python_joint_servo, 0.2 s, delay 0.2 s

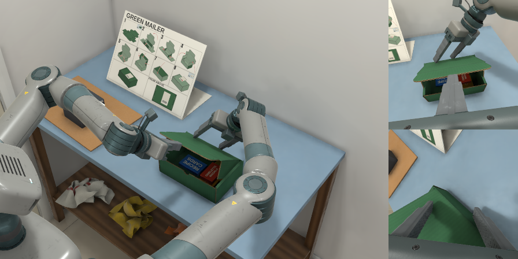R joints 89 18 -91 52 120 -66 5, 806 -30 93, 7 59 -81, 41 -76 -51, 90. L joints 98 17 -85 125 50 -96 96, 613 -30 226, 76 -14 -64, -15 -99 4, 0. Torso joints 563. Base. Camera -231 -630 1237, 62 40 -67, 54 -84 0
right.servo_j([1.562, 0.319, -1.591, 0.915, 2.087, -1.152, 0.081])
right.gripper.move(0.090)
left.servo_j([1.715, 0.304, -1.491, 2.175, 0.876, -1.683, 1.681])
left.gripper.move(0.000)
torso.move(0.563)
base.move(0.000, 0.000, 0.000)

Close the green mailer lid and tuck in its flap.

right.servo_j([1.562, 0.319, -1.592, 0.916, 2.086, -1.152, 0.081])
left.servo_j([1.698, 0.284, -1.499, 2.099, 0.880, -1.668, 1.658])
